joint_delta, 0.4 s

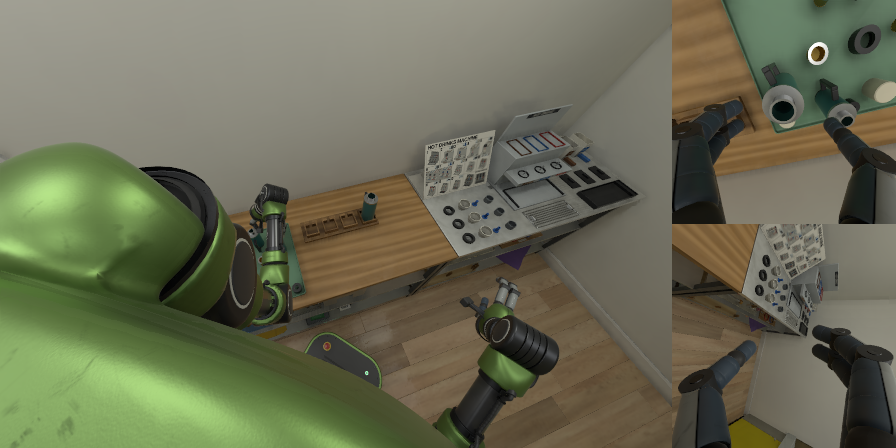R joints 5 -20 143 0 -100 1, 460 -254 383, 89 -9 -45, 45 -4 89, 62, tips 0 -40 146, 12 39 147, -12 39 147. L joints 37 3 100 -39 -94 -105, 369 520 200, 1 -1 -100, -45 89 -1, 89, tips 0 54 145, 12 -52 146, -12 -52 146. Torso joints 816. Base. Head 31 58. Camera 92 37 1008, 46 27 -84, 51 -86 0

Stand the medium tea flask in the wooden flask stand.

R500500500500500500501t500500500i500500500m500500500 L497499490495507508501t500501500i500500500m500500500 E500500
